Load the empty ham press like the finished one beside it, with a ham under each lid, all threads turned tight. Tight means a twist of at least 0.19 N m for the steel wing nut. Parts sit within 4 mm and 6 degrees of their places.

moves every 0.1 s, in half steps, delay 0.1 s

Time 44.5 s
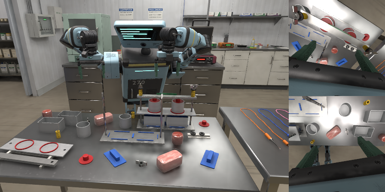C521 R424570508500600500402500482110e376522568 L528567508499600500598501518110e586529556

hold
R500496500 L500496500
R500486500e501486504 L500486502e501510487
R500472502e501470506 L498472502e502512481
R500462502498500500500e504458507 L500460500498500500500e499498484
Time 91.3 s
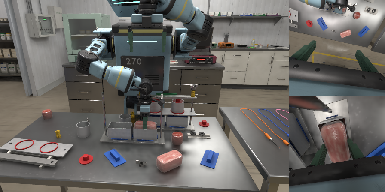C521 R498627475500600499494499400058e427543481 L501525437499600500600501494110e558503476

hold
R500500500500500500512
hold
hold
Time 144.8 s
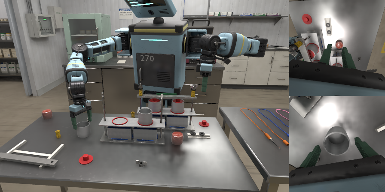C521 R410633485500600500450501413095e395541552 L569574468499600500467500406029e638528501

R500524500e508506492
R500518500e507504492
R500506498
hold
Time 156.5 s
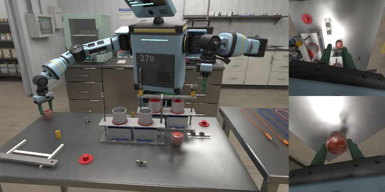C521 R333638536500600500450500413057e381546584 L569574468499600500467500406029e638528501

R504444499
R514424497e485448536
R529422492e488448537
R548430485e490458539
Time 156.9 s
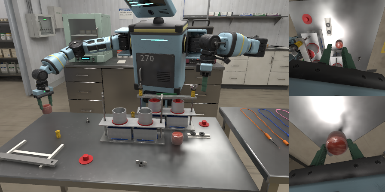C521 R335625536500600500450500413057e378539589 L569574468499600500467500406029e638528501

R566444482e494468536
R585456475
R598462470
R606468471
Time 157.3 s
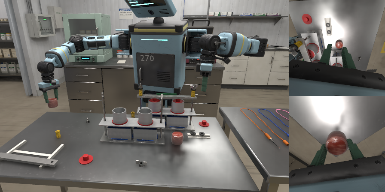C521 R351614531500600500450500413057e377531597 L569574468499600500467500406029e638527501

R608466468
R610466468e499484488
R610470468e501484477
R610472468e503488469
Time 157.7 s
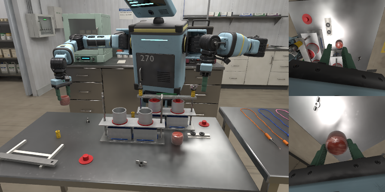C521 R374607524500600500450500413057e377529598 L569574468500600500467500406029e637528501

R609470466e506486460
R610476468
R611476465
R611474465500498500500
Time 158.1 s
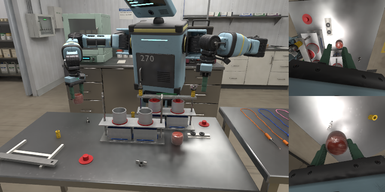C521 R398601517500600500450500413057e378526589 L569574468500600500467500406029e637528501

R610478468e520484430
R609478466e525482425
R609476466e532484421
R609476464e538484420
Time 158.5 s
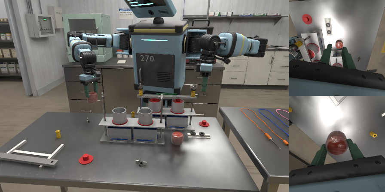C521 R423596509500600500451500413057e382523574 L569574468500600500467500406029e638528501

R606478460e546486418
R602482451e553490415
R596486442e562492417
R585492432e566498420
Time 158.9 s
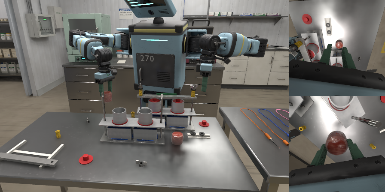C521 R445592499500600501451500413057e392520556 L569574468500600500467500406029e638528501

R574494426e568502428
R558504430e564510439
R543504433e555508453
R526508449
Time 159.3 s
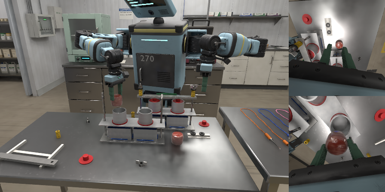C521 R460591484500600501451501413057e407521539 L569574468499600500467500406029e637528501

R515510466498502500500
R506502482
hold
hold
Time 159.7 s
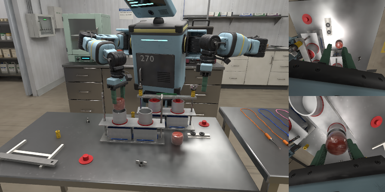C521 R464593477500600500450500413057e414522534 L569574468499600500467500406029e638528501

hold
hold
R500502498
R500508500
R500524500
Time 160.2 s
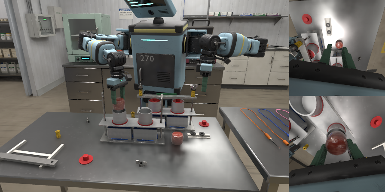C521 R463593477500600500450500413057e414523534 L569574468499600500467500406029e638528501

R500536500
R500540500
R500536500500500498500
R500528502
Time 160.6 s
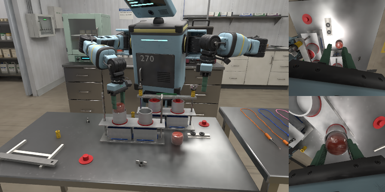C521 R463602477500600500450500413057e414528533 L569574468499600500467500406029e638528501

R500520502
R500510500
hold
hold
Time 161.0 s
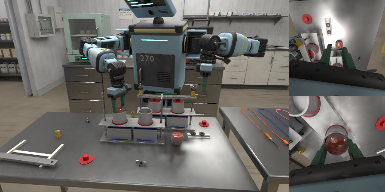C521 R463605477501600500450500414057e414530533 L569574468499600500467500406029e638528501

hold
R500500500500500500515
hold
hold
hold
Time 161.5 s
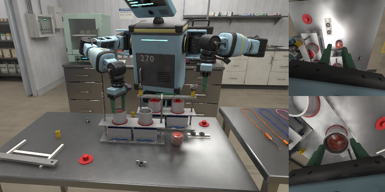C521 R463605477501600500450500413072e414530533 L569574468499600500467500406029e638528501

hold
hold
R498472498e500478502
R493444497
R481430496 L500496500
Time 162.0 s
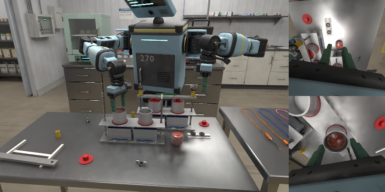C521 R463600477501600500450500413072e414528533 L569574468499600500467500406029e638528501

R465438499502498500500 L500496500
R440444499500496500500 L498496500
R419454505500496500500 L496502501
R404462521e445478549 L485526499
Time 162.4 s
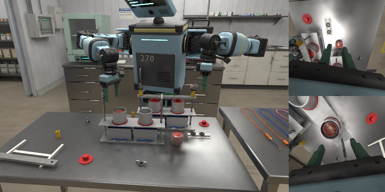C521 R453588477501600500451500413072e409521538 L569573468499600500467500406029e637527501

R395466535e438478563 L473552498500500500540
R391472544e436486571 L461580498500500500540
R390474549e439490577 L451598499500500500540
R391476553500502502500e445494577 L446606497500500500536
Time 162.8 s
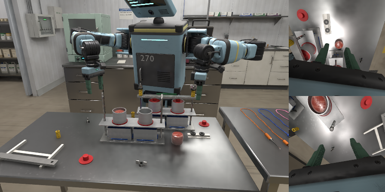C521 R427580486501600500452500412072e393517555 L561590467500600501467500406058e632533496

R393476552e452496578 L446606497
R400478548500502500500e460498572 L447606499
R413482544e471500562 L446604497
R434484533500502500500 L452594496
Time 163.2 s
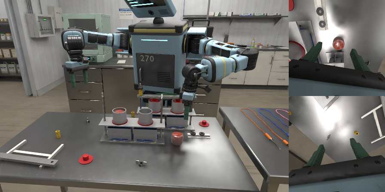C521 R408576496501600499451500413072e385516568 L550611467500600501467501406079e623540491

R452490525 L458582497
R476496513 L469564499
L477544499
R500498498 L487524499
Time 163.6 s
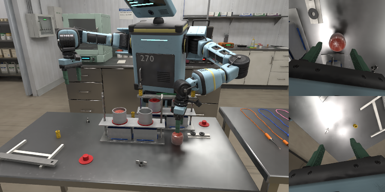C521 R399574501501600499450500413072e382517576 L541628466500600500467500406079e612550487

hold
R500500500
hold
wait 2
L502508500500500498500
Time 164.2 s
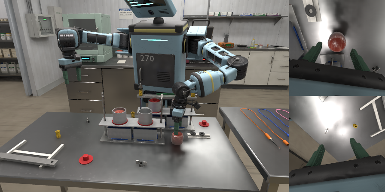C521 R399574501501600499450500413072e382517576 L541629466500600500467500406079e611551487

L502520500
L500532500
L500536500
L500532500
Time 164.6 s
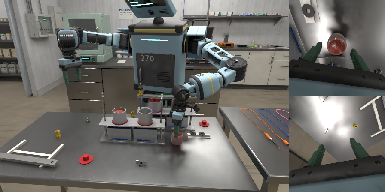C521 R399574501501600499450500413072e382517576 L541634466501600500467500406079e610553487

L500522500
L500512500
hold
hold
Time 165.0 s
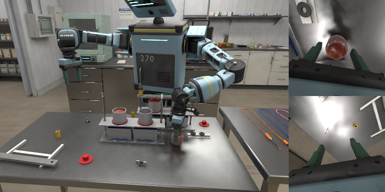C521 R399574501501600499450500413072e382517576 L541638466501600500467500406079e609555487

L500500502500500500497
hold
L500500500500500500497
hold
L500500500500500500497
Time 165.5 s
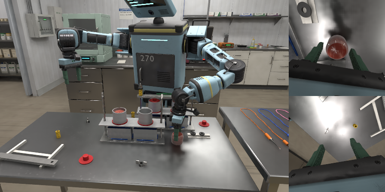C521 R399574501501600499450500413072e382517576 L541638466501600500467500406073e609555487

hold
L500500500500500500497
hold
L500500500500500500497
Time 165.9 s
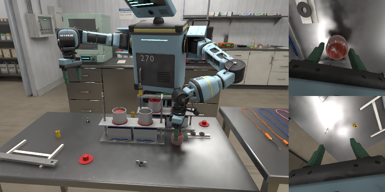C521 R399574501501600499450500413072e382517576 L541638466501600500467500406067e609555487

hold
L500500500500500500497
hold
L500500500500500500497
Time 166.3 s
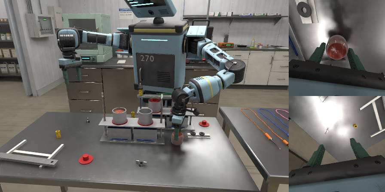C521 R399574501501600499450500413072e382517576 L541638466501600500467500406061e609555487

hold
L500500500500500500497
hold
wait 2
L500470500e505480495
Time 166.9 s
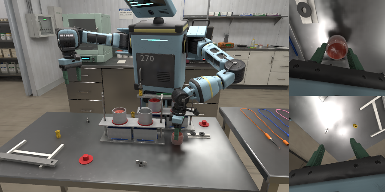C521 R399574501501600499450500413072e382517576 L541638466501600500467500406057e609555487

L500438498
L495410489
L491394486
L480390476
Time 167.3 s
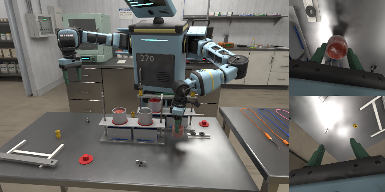C521 R399573501501600499450500413072e382517576 L541624465501600500467500406057e611550486

L472398467500502500500
L457412460e458460476
L440424462e439464474
L421436468e423472474
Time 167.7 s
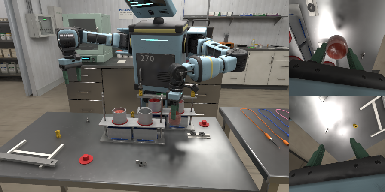C521 R399574501501600500450500413072e382517576 L533603458500600500466500406057e607541482

L411448476e413480476
L411462495e416486481
L417470514e426488490
L428480536500498500500e439492495
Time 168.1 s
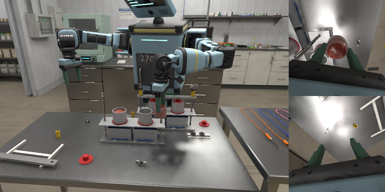C521 R399574500501600500450500413072e382517576 L514592455500600501466501406057e589536478

L439490556e452498498
L452502570e467504499
L464508571e476506501
L476514560
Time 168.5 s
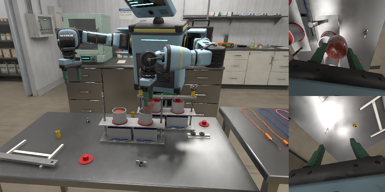C521 R399574500501600500450500413072e382517576 L502591467500600501467501406057e578535477

L483512545
L491508524
hold
hold
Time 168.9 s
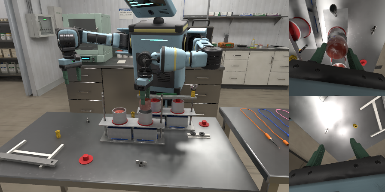C521 R399574500501600499450500413072e382517576 L498593475500600501467501406057e575537477

L502504500
L502512500498500502500
L500526500
L500536500500500500500
L500540500
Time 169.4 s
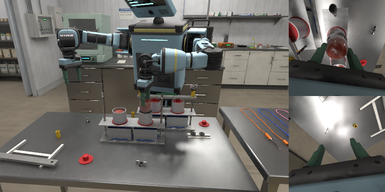C521 R399574501501600499450500413072e382517576 L499596475499600500467500406057e575539477

L500534498
L500528500
L500520502
L500510500
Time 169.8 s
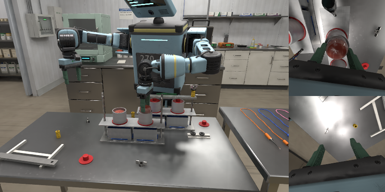C521 R399574500501600499450500413072e382517576 L499604475500600500467500406057e575543478

hold
hold
hold
L500500502500500500514
hold
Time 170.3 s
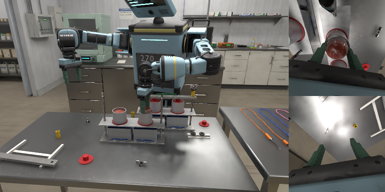C521 R399574500501600499450500413072e382517576 L499605475500600500467500406057e575544478

L500500500
hold
hold
hold
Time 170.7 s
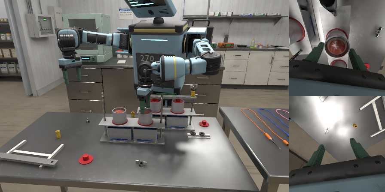C521 R399574501501600499450500413072e382517576 L499605475500600500467500406071e575544478

L500478500500500500497
L500456500
L500452500
L500462500
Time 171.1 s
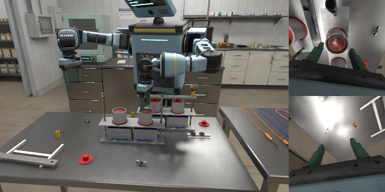C521 R399573501501600499450500413072e382517576 L499598475500600500467500406071e575540478

L500478498e500482498
L500492500500500500497
hold
L500500500500500500497
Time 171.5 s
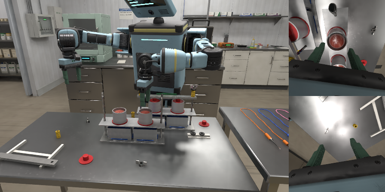C521 R399574500501600499450500413072e382517576 L498595475500600500467500406065e575538477

hold
L500500500500500500497
hold
L500500500500500500497
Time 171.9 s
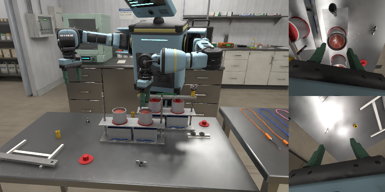C521 R399574500501600499450500413072e382517576 L498595475500600500467500406059e575538477

hold
L500500500500500500497
hold
L500500500500500500497
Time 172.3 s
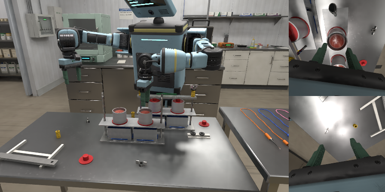C521 R399574501501600499450500413072e382517576 L498595475500600500467500406053e575538477

B500499502
B501496505
B502491511
B503486517
